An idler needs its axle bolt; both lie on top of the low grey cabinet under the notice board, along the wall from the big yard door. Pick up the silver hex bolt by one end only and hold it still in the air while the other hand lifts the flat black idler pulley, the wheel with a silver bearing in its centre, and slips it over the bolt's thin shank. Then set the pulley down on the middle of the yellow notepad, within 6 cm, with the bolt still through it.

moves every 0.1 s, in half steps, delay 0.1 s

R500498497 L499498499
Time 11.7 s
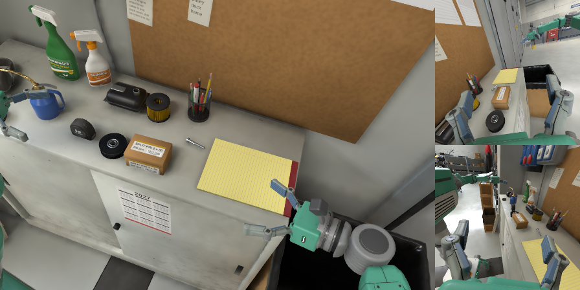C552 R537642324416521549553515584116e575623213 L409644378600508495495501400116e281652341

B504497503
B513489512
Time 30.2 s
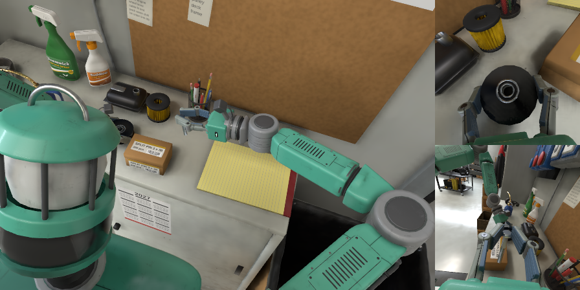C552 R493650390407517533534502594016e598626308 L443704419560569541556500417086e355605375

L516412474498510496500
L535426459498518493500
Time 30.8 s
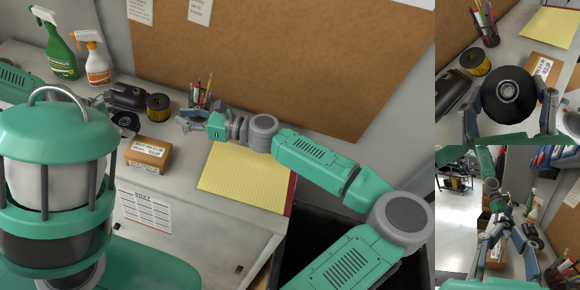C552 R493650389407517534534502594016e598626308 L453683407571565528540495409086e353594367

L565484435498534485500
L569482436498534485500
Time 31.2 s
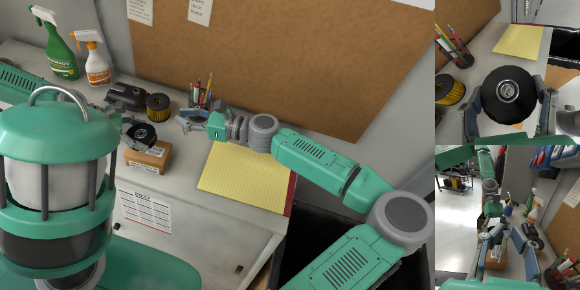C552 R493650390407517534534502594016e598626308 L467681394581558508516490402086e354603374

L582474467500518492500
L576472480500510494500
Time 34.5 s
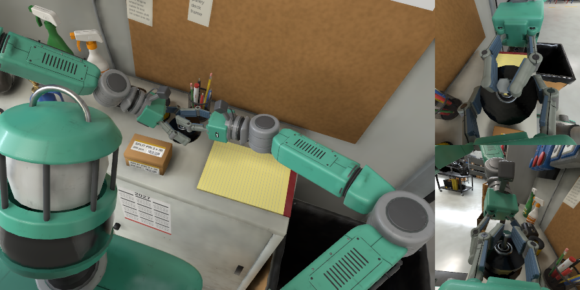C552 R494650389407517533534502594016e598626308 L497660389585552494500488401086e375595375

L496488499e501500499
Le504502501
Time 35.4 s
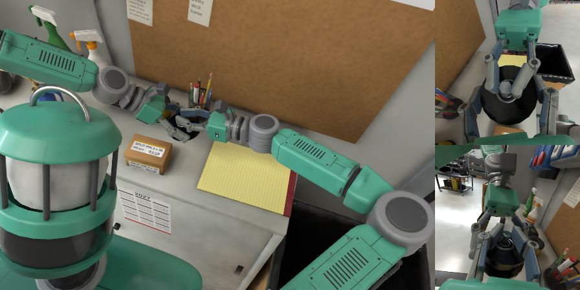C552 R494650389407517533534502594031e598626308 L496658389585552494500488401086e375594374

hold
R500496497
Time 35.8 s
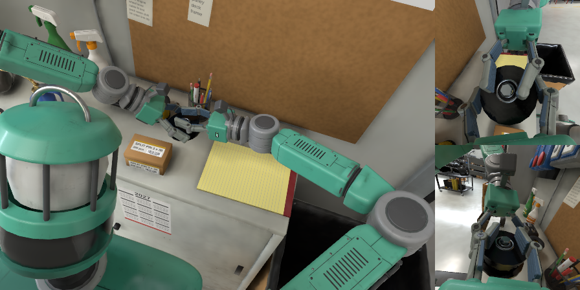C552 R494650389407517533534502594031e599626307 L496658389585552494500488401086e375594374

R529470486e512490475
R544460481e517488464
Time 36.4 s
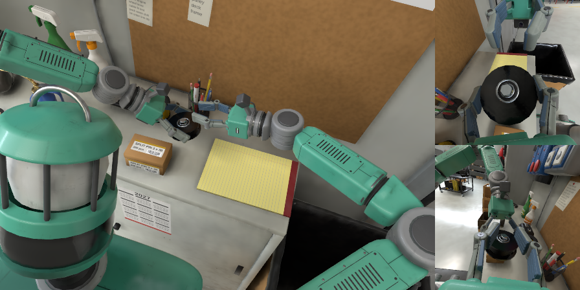C552 R507636385407517534534502594031e603618294 L497658389585552494500489401086e376594374

R540418483 L540518498505510507500
R533430484 L558528499506514508500e576520518
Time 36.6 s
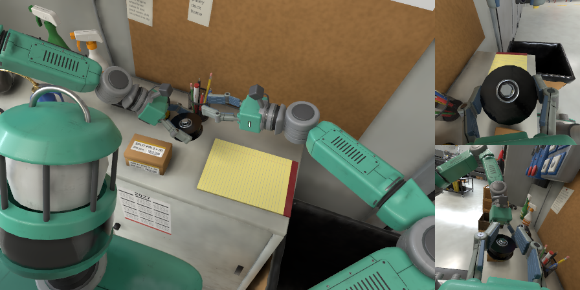C552 R512627383407517534534502594031e604614289 L500660389584554492497490401086e382594375

R524450489 L576536500507518510500
R513468495 L586542501510522509500
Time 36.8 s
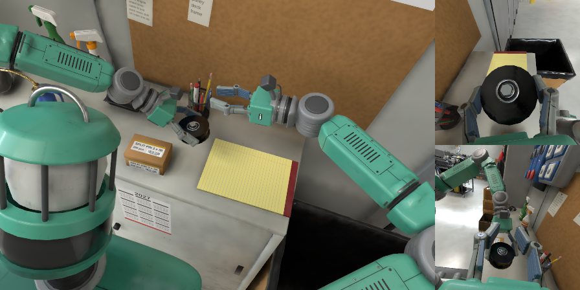C552 R516621381407517534534502594031e604612286 L507664389581557489492492401086e391597377

R503484497 L593542499512524511500
L592542497510522512500
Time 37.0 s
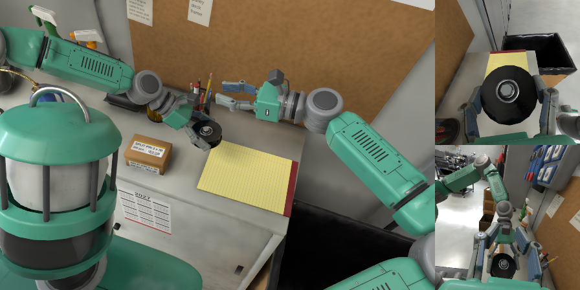C552 R517618381407517534534502594031e603612286 L517669389578561483483495402086e404600377

L589544498510520509500
L583550495509518508500
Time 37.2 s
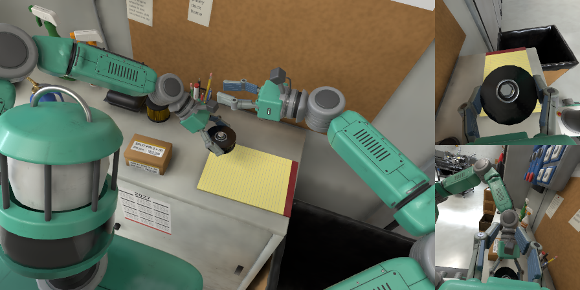C552 R518618381407517533534502594031e603612286 L528674389573565479475497403086e417605376

L573558491507514507500
L563564487504508504500
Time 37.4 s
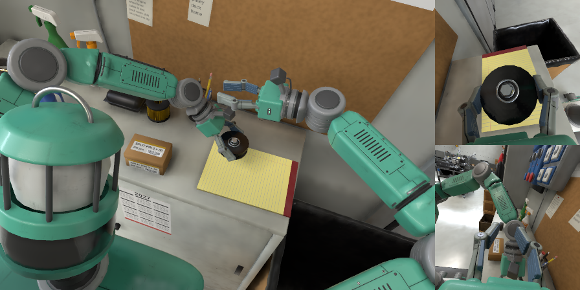C552 R518618381407517533534502594031e603612286 L535679389570568477470499405086e422608375

L549564485
L536562484
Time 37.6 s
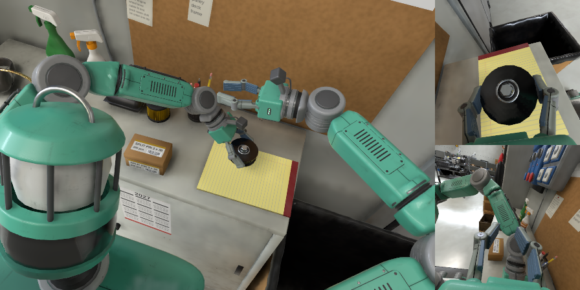C552 R518618381407517533534502594031e603611286 L544688387567569475466499406086e434618373

L519554491
R494496497 L507548495
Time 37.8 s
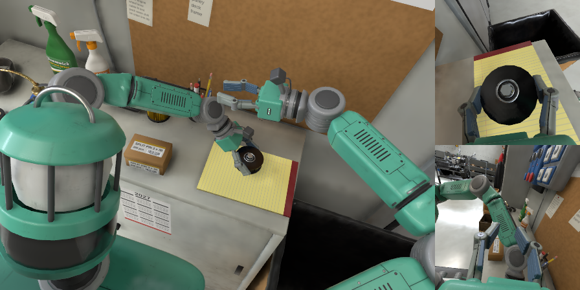C552 R518618381407517533534502594031e603611286 L548693386568569475466500406086e436621373

L499538499
L494532497
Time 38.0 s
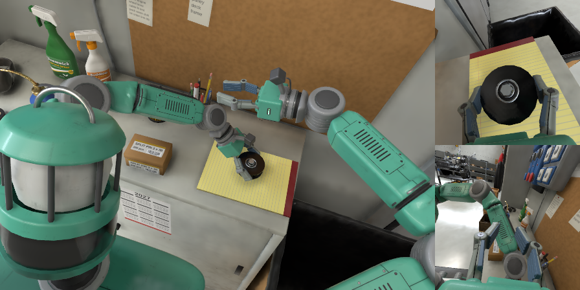C552 R517618381407517533534502594031e603611286 L549699386568569475466500406086e438626373

L493524499
L496518499e506528503
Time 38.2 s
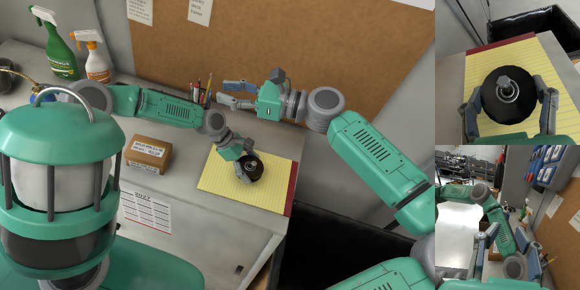C552 R517618381407517533534502594031e603611286 L549703386568569476466500406086e439628374

L496512499e507524501
L496506499e506518500
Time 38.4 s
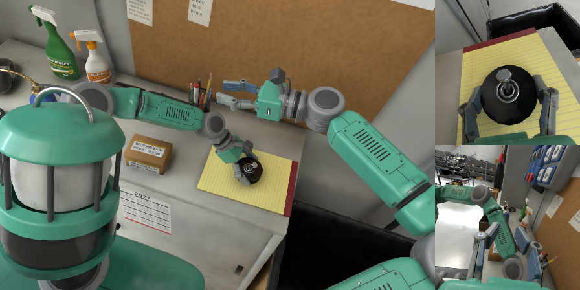C552 R517618381407517533534502594031e603611286 L549706386568569476466500406086e439631374

hold
hold
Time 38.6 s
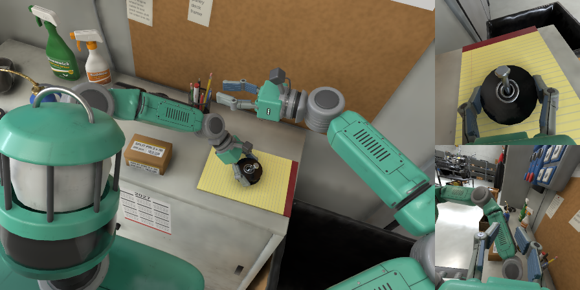C552 R517618381407517533534502594031e603611286 L549707386568569476466500406086e439631375

hold
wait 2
R494496500
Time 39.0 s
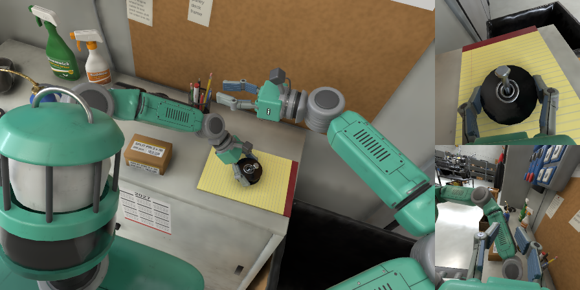C552 R517618381407517533534502594031e603611286 L549707386568569476466500406086e439631375

hold
R496496502
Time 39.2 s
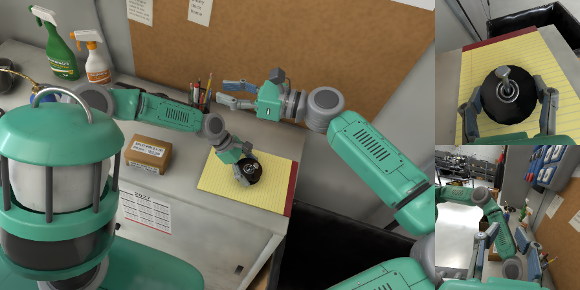C552 R517618381407517533534502594031e603611286 L549707386568569476466501406086e439631375

hold
hold
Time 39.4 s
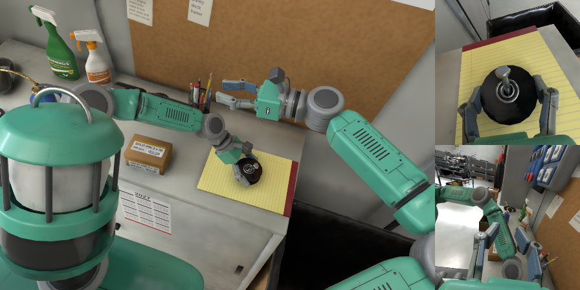C552 R517618381407517533534502594031e603611287 L549707386568569476466500406086e439631375

L496496499500500500500
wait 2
L497496497
L496494499
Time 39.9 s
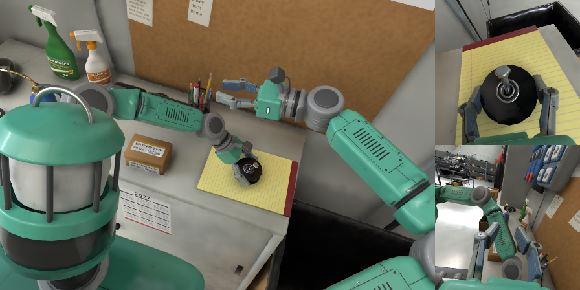C552 R517618381407517533534502594031e603611287 L549707386568569476466501406086e439631375

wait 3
L497494497500500500520
L497496497
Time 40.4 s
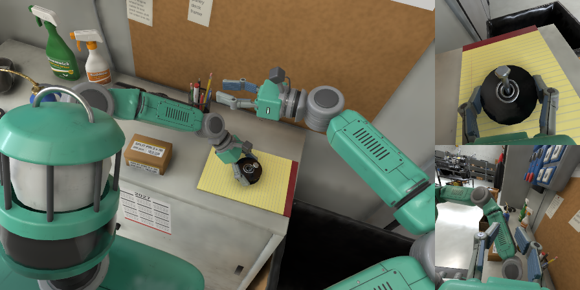C552 R517618382407517533534502594031e603611287 L549707386568569476466500406086e439631375

hold
hold
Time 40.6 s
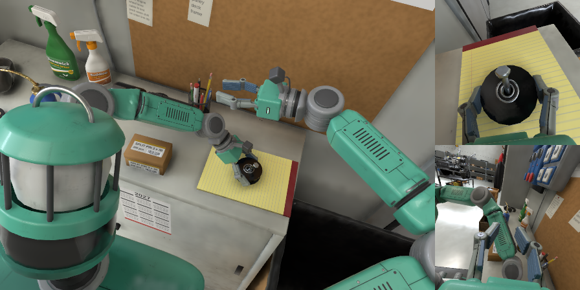C552 R517618381407517533534502594031e603611287 L549706386568569476466500406099e439631375

hold
L494494497
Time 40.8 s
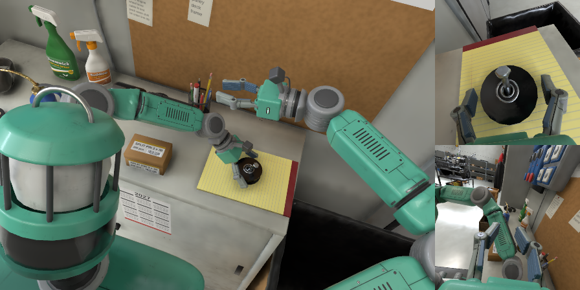C552 R517618381407517533534502594031e603611287 L549706386568569476466500406106e439631375

L489488498
L480472501
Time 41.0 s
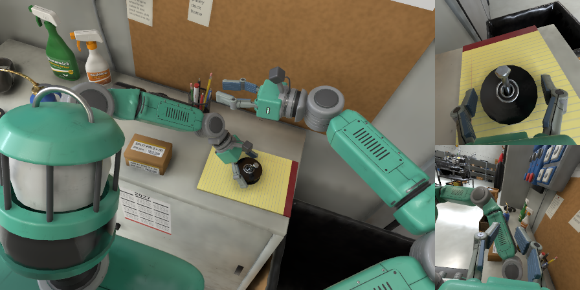C552 R517618381407517533534502594031e603611287 L549706386568569476466500406106e438630375

L472454507
L462434512
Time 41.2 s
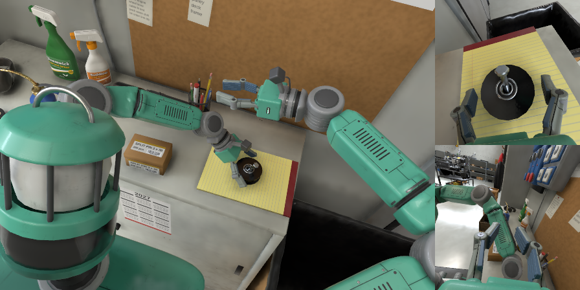C552 R517618381407517533534502594031e603611287 L547704386568569476466500406106e437628375

L454420512
L452420513
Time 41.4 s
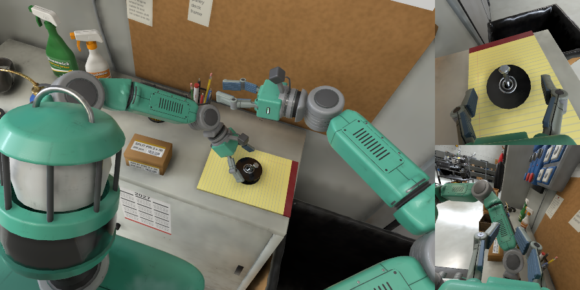C552 R517618381407517533534502594031e603611287 L544698388568569476467500406106e433623376

L459430512
L471448508
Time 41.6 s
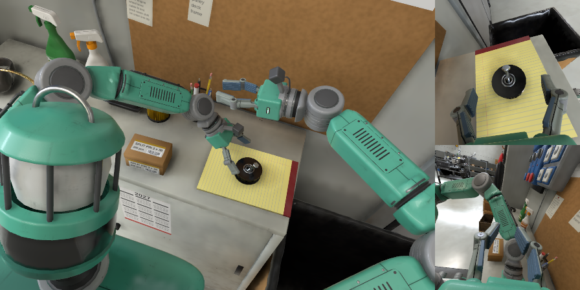C552 R517618381407517533534502594031e603611287 L539689389568569476467501406106e428616376

L480466504
L489482500
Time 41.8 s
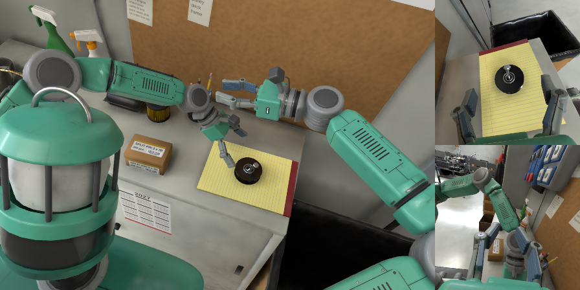C552 R517618381407517533534502594031e603611287 L536683390568569476467501406106e425611376

L494490500
hold
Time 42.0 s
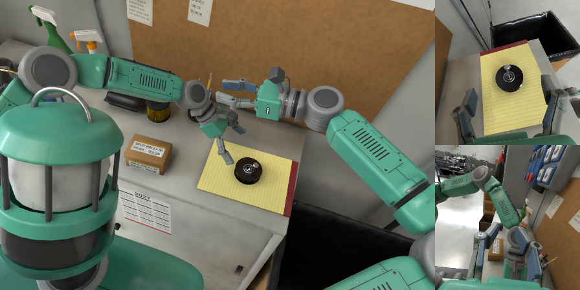C552 R517618381407517533534502594031e603611287 L535681391568569476467500406106e424610376

hold
L497498497
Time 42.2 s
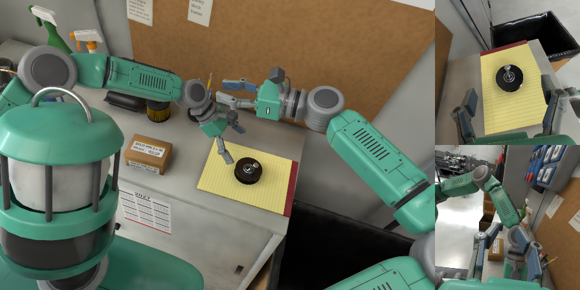C552 R517618381407517533534502594031e603611287 L535681391568569476466500406106e424610376

hold
hold
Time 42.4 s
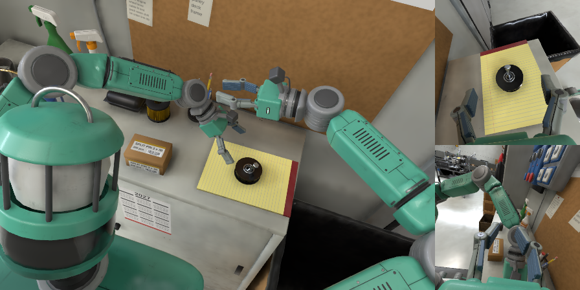C552 R517618381407517533534502594031e603611287 L535681391568569476466500406106e424610376

hold
hold
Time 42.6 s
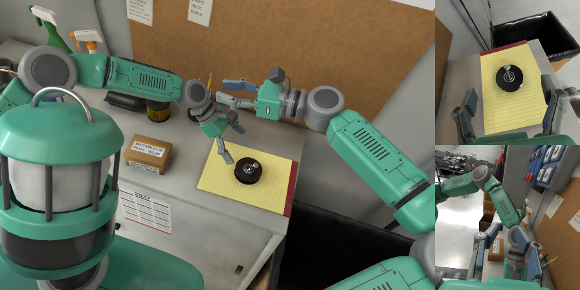C552 R517618381407517533534502594031e603611287 L535681391568569476466500406106e424610376

hold
hold
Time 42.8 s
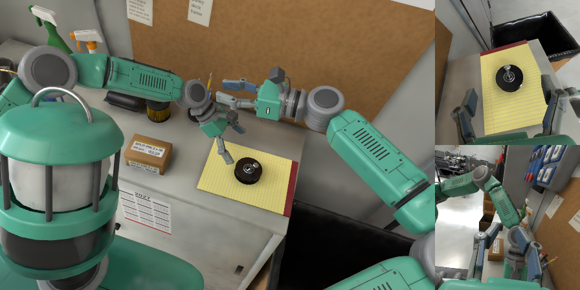C552 R517618381407517533534502594031e603611287 L535681391568569476466500406106e424610376

done
